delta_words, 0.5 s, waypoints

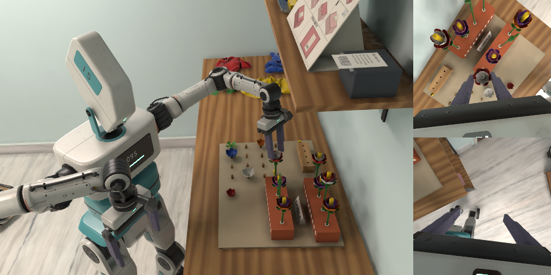R -250 824 608, 0 100 0, -59 0 -81, 128. L 201 935 1086, 10 99 -10, -74 1 -68, 50. Base. Camera 1164, -5 61 79, 100 8 0

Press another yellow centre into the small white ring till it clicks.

R right 0 L up 17 away 1 tipaway 0 close 1 B500500500
